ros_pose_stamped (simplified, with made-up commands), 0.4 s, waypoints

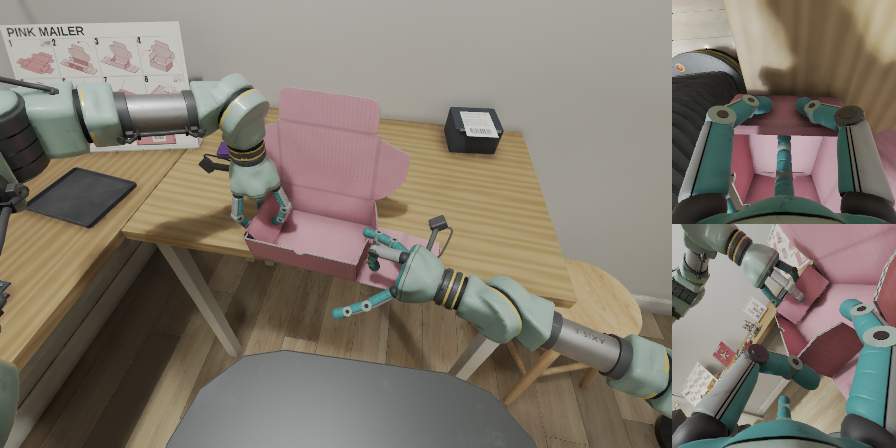R 445 30 889, 35 93 -3, 12 -8 -99, 125, tips 0 28 100, 63 37 147, -95 55 129. L 533 220 849, 0 0 -100, 91 41 0, 32, tips 0 24 147, 21 -11 147, -21 -12 147. Base. Head 8 48. Camera 103 11 1338, 66 9 -75, 14 -99 0
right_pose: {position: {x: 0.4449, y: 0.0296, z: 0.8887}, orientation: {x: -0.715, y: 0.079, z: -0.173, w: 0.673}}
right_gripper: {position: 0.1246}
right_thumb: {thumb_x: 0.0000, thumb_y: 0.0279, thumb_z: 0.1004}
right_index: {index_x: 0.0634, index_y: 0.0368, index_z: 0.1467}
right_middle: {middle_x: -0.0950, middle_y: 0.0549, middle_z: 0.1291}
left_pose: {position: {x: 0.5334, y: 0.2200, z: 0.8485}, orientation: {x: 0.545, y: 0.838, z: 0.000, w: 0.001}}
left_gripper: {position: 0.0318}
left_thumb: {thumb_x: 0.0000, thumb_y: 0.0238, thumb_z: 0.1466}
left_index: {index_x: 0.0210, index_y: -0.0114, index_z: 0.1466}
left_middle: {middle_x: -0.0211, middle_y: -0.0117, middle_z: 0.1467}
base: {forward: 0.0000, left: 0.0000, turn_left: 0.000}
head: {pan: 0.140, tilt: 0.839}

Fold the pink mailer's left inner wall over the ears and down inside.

right_pose: {position: {x: 0.4477, y: 0.0255, z: 0.9140}, orientation: {x: -0.716, y: 0.064, z: -0.161, w: 0.677}}
right_gripper: {position: 0.1269}
right_thumb: {thumb_x: 0.0000, thumb_y: 0.0285, thumb_z: 0.1022}
right_index: {index_x: 0.0631, index_y: 0.0373, index_z: 0.1465}
right_middle: {middle_x: -0.0977, middle_y: 0.0565, middle_z: 0.1269}
left_pose: {position: {x: 0.5336, y: 0.2200, z: 0.8471}, orientation: {x: 0.543, y: 0.839, z: 0.001, w: 0.000}}
left_gripper: {position: 0.0169}
left_thumb: {thumb_x: 0.0000, thumb_y: 0.0234, thumb_z: 0.1464}
left_index: {index_x: 0.0160, index_y: -0.0144, index_z: 0.1456}
left_middle: {middle_x: -0.0172, middle_y: -0.0086, middle_z: 0.1458}
